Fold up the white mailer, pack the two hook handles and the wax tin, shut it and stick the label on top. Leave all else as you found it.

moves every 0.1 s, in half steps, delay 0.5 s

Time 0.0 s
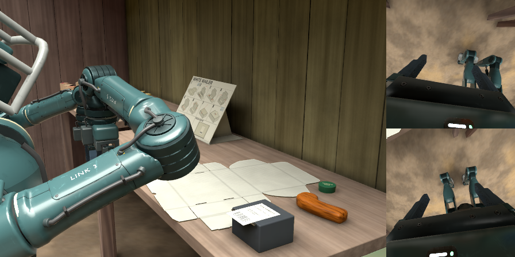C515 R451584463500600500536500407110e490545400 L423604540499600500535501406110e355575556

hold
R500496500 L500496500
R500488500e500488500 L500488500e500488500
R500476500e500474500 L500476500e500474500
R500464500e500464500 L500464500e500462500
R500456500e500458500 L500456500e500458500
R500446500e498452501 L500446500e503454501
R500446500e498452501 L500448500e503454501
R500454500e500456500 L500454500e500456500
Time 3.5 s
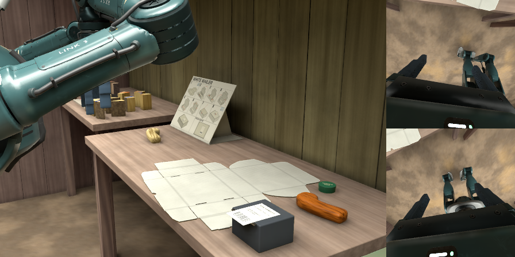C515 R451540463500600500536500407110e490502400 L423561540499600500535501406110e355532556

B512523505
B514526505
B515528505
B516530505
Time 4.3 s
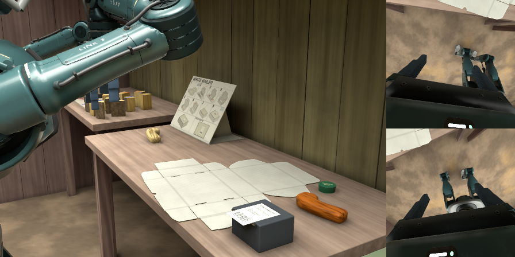C515 R452540480500600501538500408110e492502418 L423560557499600500537501407110e354532571

B520538507
B520539507
B521540507
B522540507
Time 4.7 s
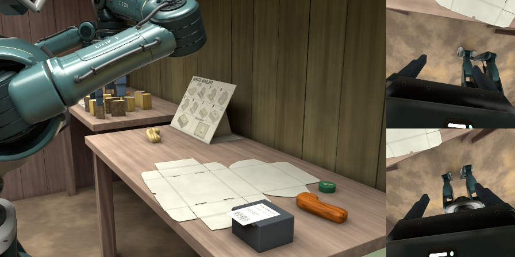C515 R453540495500600501540501408110e494502436 L423560570499600500538501408110e354532586

B521539507
B521539507
B521539507
B520538507
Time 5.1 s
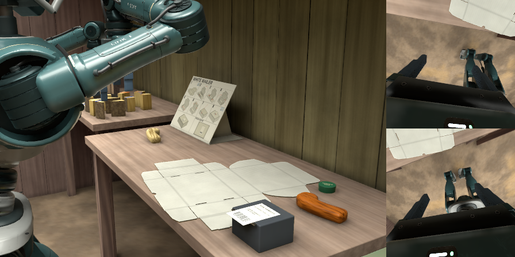C515 R454540517500600500542500409110e496502456 L422561592499600500541501409110e352532604

B519537507
B519536507
B518534507
B517532506
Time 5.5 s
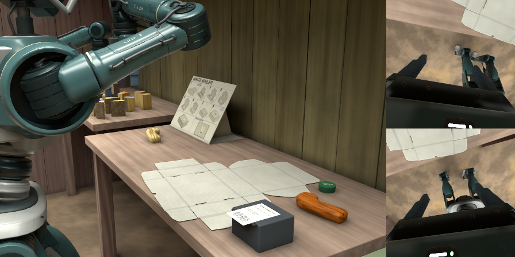C515 R454540535500600500543500410110e498502478 L421561609499600500542501409110e351532622

B516530505
B515528505
B513525505
B512522504
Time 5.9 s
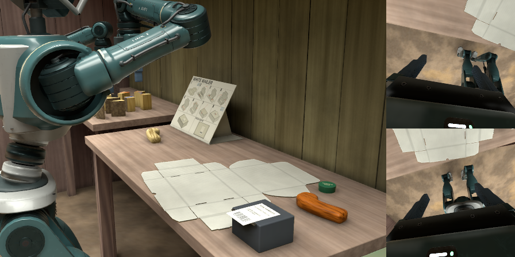C515 R454540557500600500546500411110e499502498 L419561631499600500545501410110e349532639

B511520503
B509517503
B507514503
B505510502
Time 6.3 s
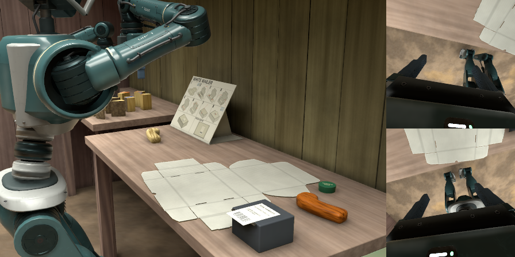C515 R454540573500600500547500412110e500502515 L417561646499600500546501411110e347532654

B504507501
B502504501
hold
hold
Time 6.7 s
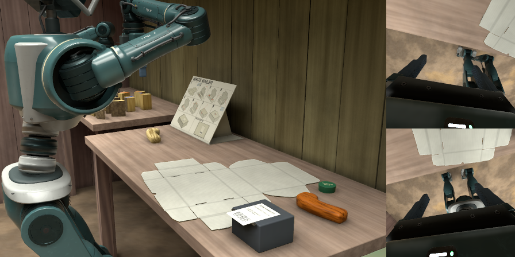C515 R453540584500600500548500412110e500502526 L416561656499600500547500412110e346532663

hold
hold
hold
hold
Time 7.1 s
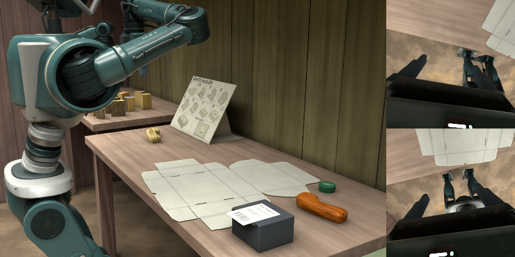C515 R453540588500600500548500413110e500502530 L415561660499600500547501412110e345532667

hold
hold
hold
L499504503499498498500
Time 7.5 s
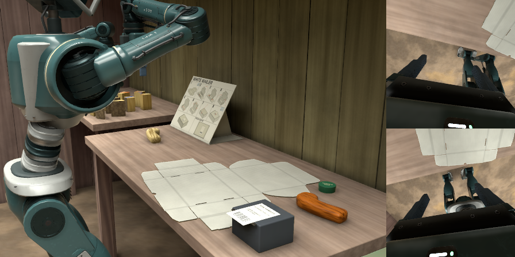C515 R453540588500600500548500413110e500502530 L415561660499600500547501412110e345532666

L499506503497496499500
L500508504495494498500
L500510504495492498500
L499514507494490496500
Re500500500 L499516507493488494500e493524494
L501518506491488495500e497528495
L505522506489488496500e498528496
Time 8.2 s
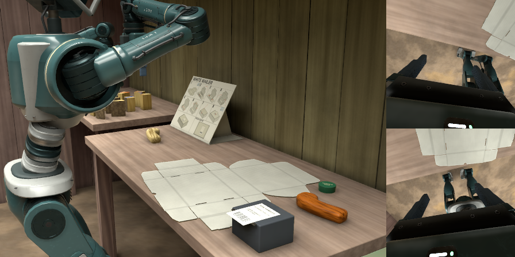C515 R453540588500600500548500413110e500502531 L415561660500600500548500412110e344532666

L507526506489486494500e495528494
L509530505488486493500e494534492
L513532500486486493500e499538494
L519534498483486492500e504540494
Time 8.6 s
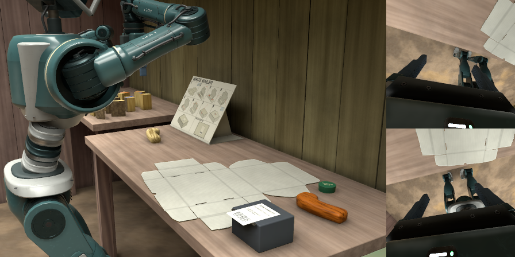C515 R453540588500600500548500413110e500502530 L415564662503600495555494417110e343535665

L524536495483488492500e508544494
L529540491483490492500e515548495
L537540485481492491500e522552496
L543540480481492491500e527552496
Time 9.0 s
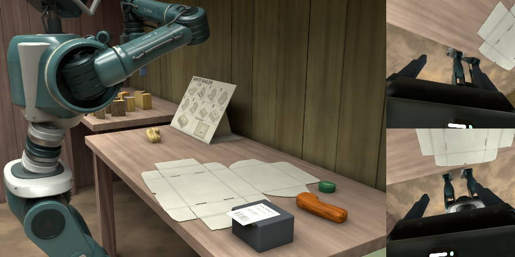C515 R453540588500600500548500413110e500502530 L416569663507599487562485423110e342542664

L552540474481494493500e535548499
L558538468481498493500e542546500
L564534463483502492500e549544501
L568532457484504494500e556542502
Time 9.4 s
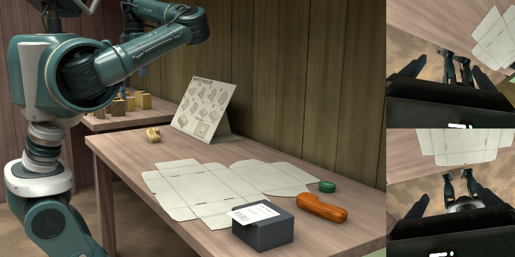C515 R453540588500600500549500413110e500502530 L420576662513596477568474431110e344551663

L573530448485506496500e563536503
L577524444488508497500e568530503
L576518440492510497500e572522504
L574516437495512498500e575516505
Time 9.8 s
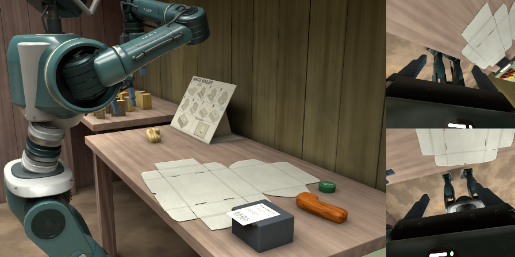C515 R453540588500600500548500413110e500502530 L432586656520590462569460440110e351561663

L573512435496514497500e578506505
L571508434499516498500e580498506
L562506435503516501500e580490505
L559506437507516501500e579484503
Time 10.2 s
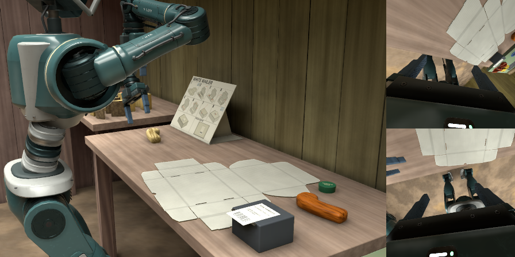C515 R453540588500600500548500413110e500502531 L447592645521585452565451442110e365569663

L554506441510516502500e576476502
L548506447512516501500e573470501
L541504452516514501500e568466499
L537506461518514500500e564462499
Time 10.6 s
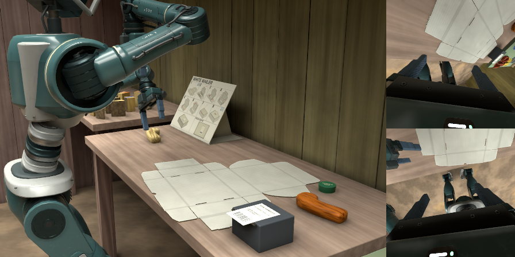C515 R453540588500600500548500413110e500502531 L463595631516584448558449437110e382571664

L531506468520512500500e558460497
L528506476520510500500e553458495
L527506483521510501500e550456494
L524506489521510501500e544454495
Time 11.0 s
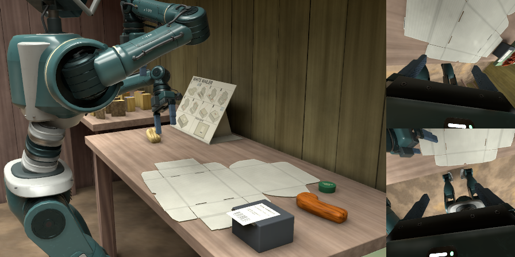C515 R453540588500600500548500413110e500502531 L474596619509587452550454427110e399566664

L520504495520508500500e539458493
L518504500519506498500e533464491
L515504504517504499500e529468491
L513502505515504499500e523466493
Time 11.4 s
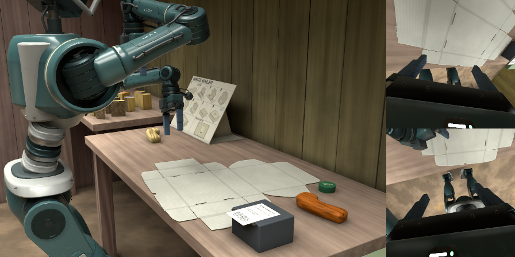C515 R453540588500600500548500413110e500502531 L481598612505593463544464418110e412558663

L511500506515504499500e521472492
L510500507513502499500e514474496
L505500506509502500500e508478498
L504500505506500499500
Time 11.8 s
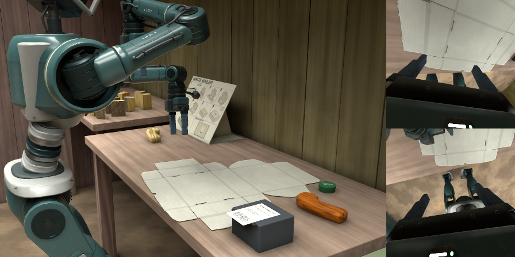C515 R453540588500600500548500413110e500502531 L486599610503598478538479410110e421549662

hold
hold
hold
hold
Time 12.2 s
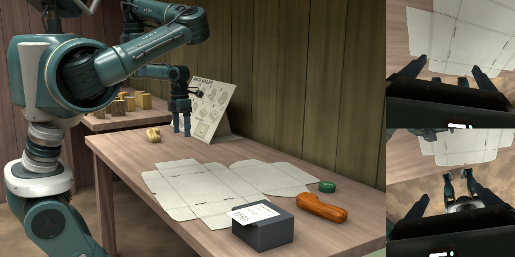C515 R453540588500600500548500413110e500502530 L488599611503599488536488407110e426542660

R496502500500502504500
R490504498500506513500
R485506496500512520500e512514488
R479506497500518529500e516516482
R472504498499522536500e520524477
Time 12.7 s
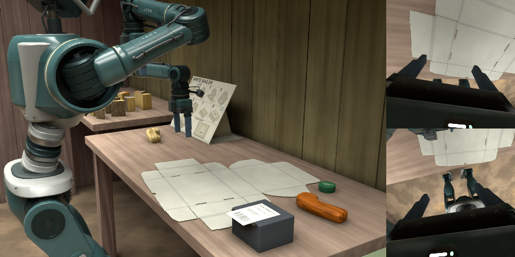C515 R453540588500600500548500413110e500502530 L489599612503600492536491407110e426541660

R468500497496528544500e523532474
R465494496493534552500e525538468
R462486500491540562500e528544460
R466476503488546568500e528552456 L500500500
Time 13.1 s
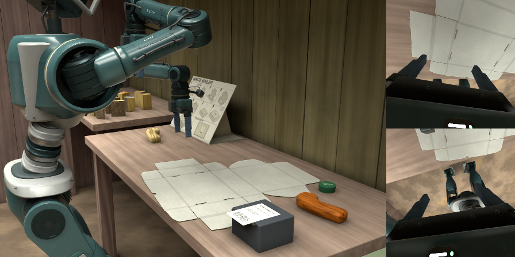C515 R450541587489599501542506410110e501504529 L489599612503600492536491407110e426541660

R472462506481552573500e526558452
R483450515476556580500e524562447
R499440522468560588500e520564440
R524436528462562593500e516566435
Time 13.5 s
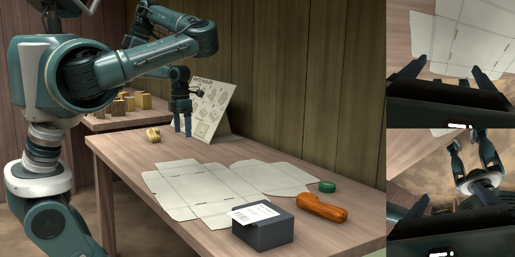C515 R443541587456590504517513402110e506510524 L489599612503600492536491407110e426541660

R555434536456564600500e510568427
R584442542448566606500e504562423
R613456544444564610500
R642478544441564614500
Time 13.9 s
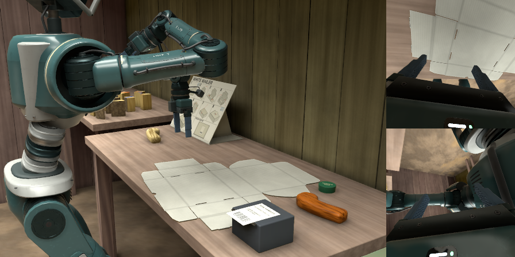C515 R438532589419555519474496404110e511522513 L489599612503600492536491407110e426541660

R662504539439562615500
R673534529440560617500
R677564519442558616500
R670588504445556614500
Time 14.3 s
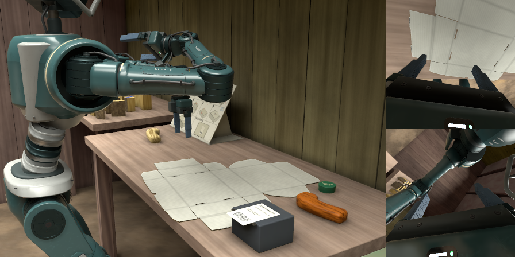C515 R452519597415501553459437434110e513535498 L489600612503600492536491407110e426541660

R659604491448556611500
R636614478452554604500
R614620466456554598500e490496469
R591622455457554593500e492496479
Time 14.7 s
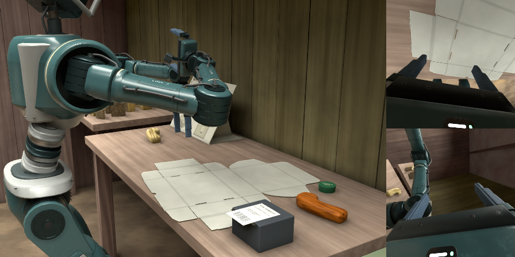C515 R483520603454477586504403476110e510546482 L489599612503600492536491407110e426541660

R568620444459552586500e495492485
R547616436459552581500
R528608427460550574500
R511600420460548570500e499484489
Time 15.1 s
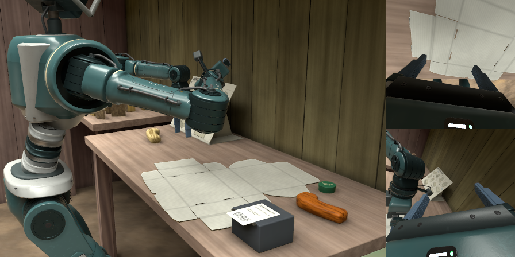C515 R520545600512502599578438492110e507547471 L489599612503600492536491407110e426541660

R496588416462546564500e500480491
R484578415461546558500
R473566415460542552500
R465554417462538546500
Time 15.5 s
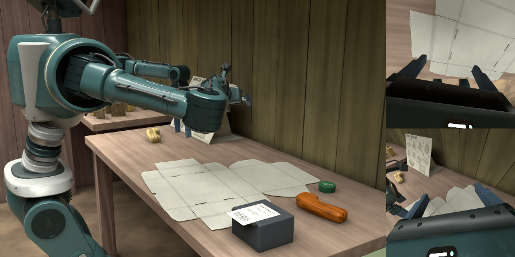C515 R533571588533546582594491467110e506546467 L489600612503600492536491407110e426541660

R463542422466534540500
R464532428468530535500
R466522437471526531500e501488497
R468514446474522525500
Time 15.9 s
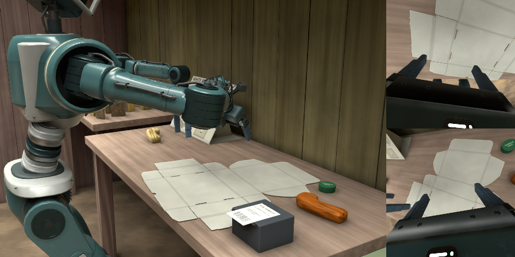C515 R532587572529577557578516439110e505543465 L489600612503600492536491407110e426541660

R472508454479518521500
R476506463482512517500
R483504473485510511500
R490502483490506507500
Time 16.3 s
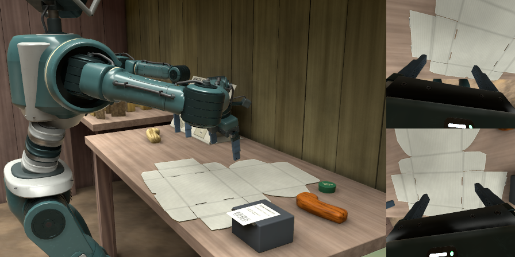C515 R523597553511596527550518415110e505542464 L489599612503600492536491407110e426541660

R494500492
hold
R500500500500500500500
hold
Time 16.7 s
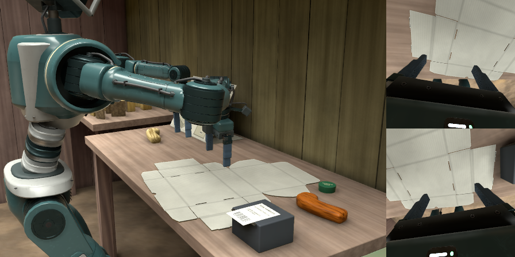C515 R517599544499599511537511408110e505541463 L489599612503600492536491407110e426541660

hold
R500502500500500500486 L500504500500502500486
R500506500500500500473 L500508500500502500473
R501510502 L500510500
R503510501500500500460 L500508500500500500470
R500508500500500500460 L500508500
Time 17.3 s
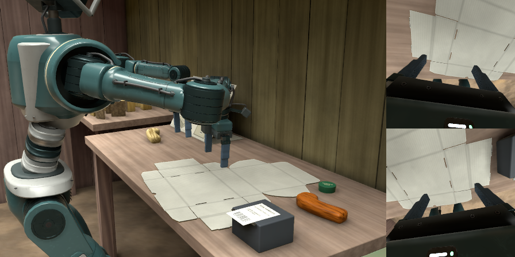C515 R516599542497600508535509407110e505541463 L489600612503600492536491407110e426541660

R499508498500500500460 L500508500500500500475
R499510498500500500460 L500510500
R500510500500500500460 L500508500500500500479
R500508500500500500460 L500508500
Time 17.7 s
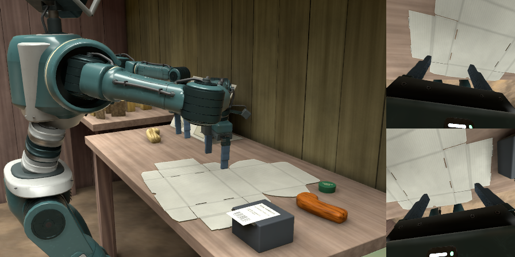C515 R516601542497600508535509407110e505541463 L489601612503600492535491407085e426542660

R500508500500500500460 L500508500500500500481
R500508500500500500463 L500510500
R501508502500500500460 L500510500500500500481
R500508500500500500468 L500508500
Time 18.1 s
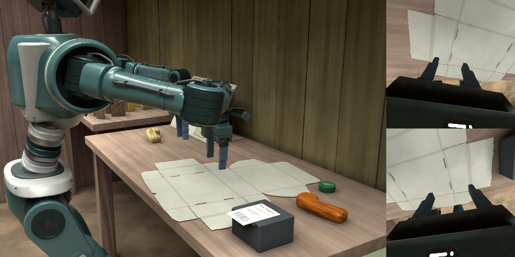C515 R516603542497600508535509407077e505542463 L489603612503600492535491407051e426542660

R500510500500500500463 L500508500501500502481
R500510500 L500510500
R500508500 L500508500500500500500
hold
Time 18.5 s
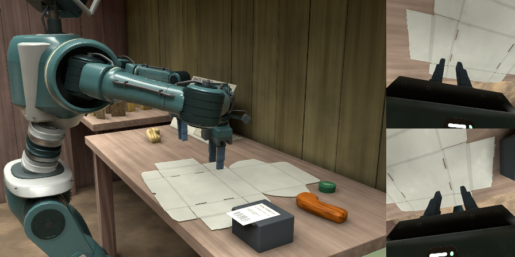C515 R516604542497600508535509407041e505543463 L489605612503600492535491407023e426543659

hold
L500500500
hold
R499508503 L502508499
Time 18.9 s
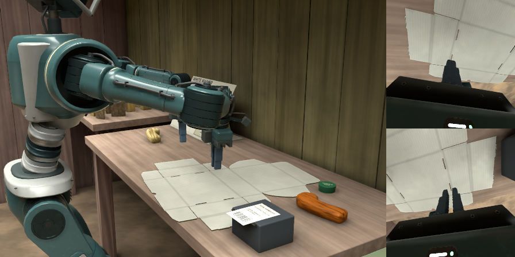C515 R516606542497600508535509407010e505543464 L489606612502600492535492407000e427544659

R497546521506500504500 L511548481495500498500
R495588540511500506500e503536525 L521590466487500495500e511548477
R495604540511500504500e503542530 L520606462487500495500e513554472
R495598531508500503500 L517600470492498497500
R496578520 L509580481
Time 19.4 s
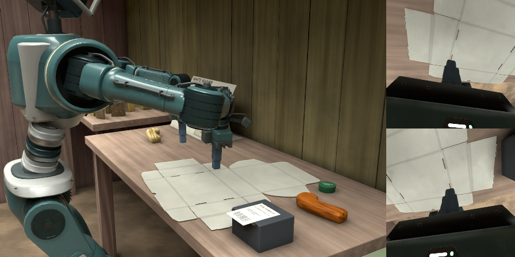C515 R516606542497600508535509407000e504544464 L489607612503600492535491407000e427545659

R498556510 L505556491499500498500
R499540503502500499500 L501540497
R500526500 L500526500
R500512500 L500512500
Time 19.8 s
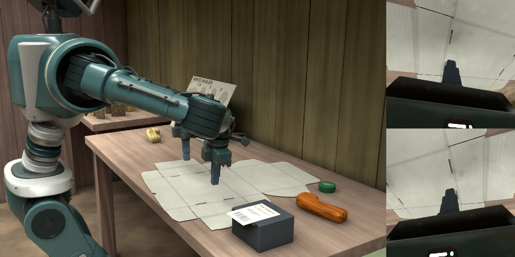C515 R515624549494599514535516408000e505550468 L492625605505599485535484408000e428553655

hold
hold
R497508517500496500500 L491510513500496500500
R496508533500494500500 L484510527498494501500
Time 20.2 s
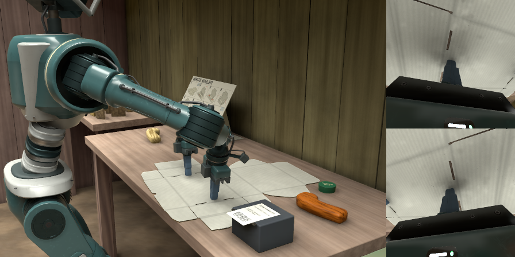C515 R515636551493598516535517408000e505556472 L494636604506599484535483408000e430560650

R493508541500492500500 L481510535498494501500
R493508541500492500500 L481510535501492502500
R494508538501492502500 L480510534501492502500
R495508540501492502500 L480510534499492503500
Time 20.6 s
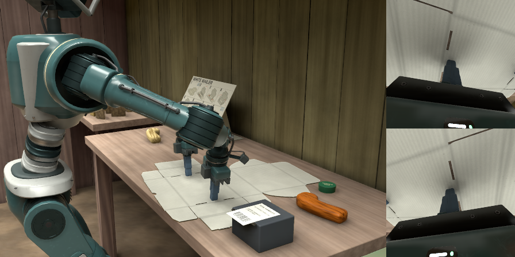C515 R515636551494598516535517408000e504557472 L494636604506599484535483408000e430560650

R495508540500492500500 L479510534498492501500
R493508541498492501500e506502541 L479510534500492500500e475492518
R492508539499494503500 L480510534501492502500
R495506536501494502500 L482508533499494503500
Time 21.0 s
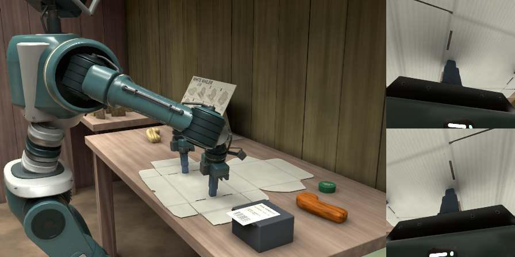C515 R514636558494599516540517410000e506558479 L491636610507598484539483409000e425560655

R499488516 L482490528499496503500
R509466491500498500500 L482468528
R523442460499500498500 L478442543503500501500
R534434436496500497500 L465434563504500503500
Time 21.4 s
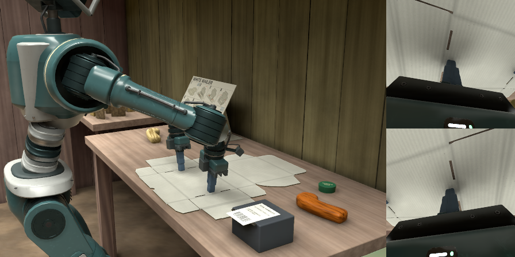C515 R513636568492599515545517412000e507559487 L486636618509598485544482412000e420559659

R547452416492500497500 L454452586506500504500
R554476404489500496500e494466436 L447476598511500506500e441466530
R558486398489500494500e491468438 L443486604512500507500e443468525
R555486397488498493500e488470442 L444486602512500507500
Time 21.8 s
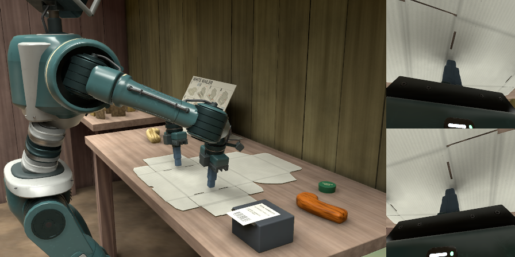C515 R514631569492599515547517413000e508558489 L483632624508599485547483413000e415556663

R554486399488500493500 L446486601512500507500
R549488411489500494500 L451488589511500506500
R535492442491500495500 L468492559509500505500
R516498473 L484498527
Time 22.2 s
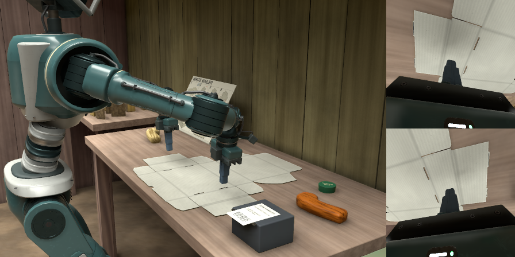C515 R524622550495599509547511412000e508551476 L473623643505599491547490412000e403549670

R504500494 L497500508
hold
hold
hold
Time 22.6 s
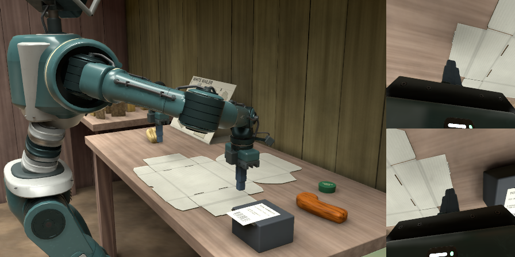C515 R535619530499600501548501412000e504546464 L462620663500600499547499412000e392544673

R500540500497500499500 L503540501503500501500
R500578496495502498500 L504578503505500502500
R500584496494502496500 L504584503506502504500
R500564496 L502564504e523520492
R501540497497500499500 L501540502
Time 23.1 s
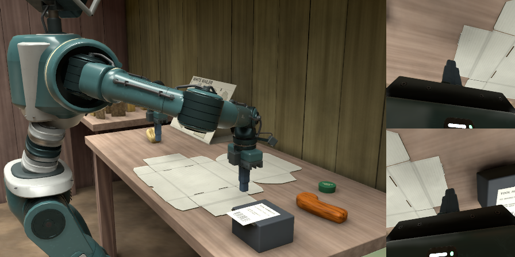C515 R536619528500600500548500412000e504545463 L461620665500600500547500412000e390544674

R500524500 L500524500
R500512500 L500512500
hold
R499510498500500500500
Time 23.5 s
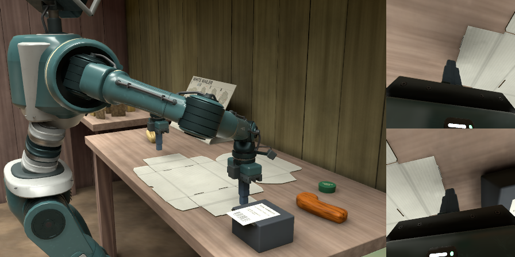C515 R536630528501600497547497412000e504550466 L462630665498600502547503412000e394549672

hold
hold
R496506502 L500506496
R494502507 L503502492
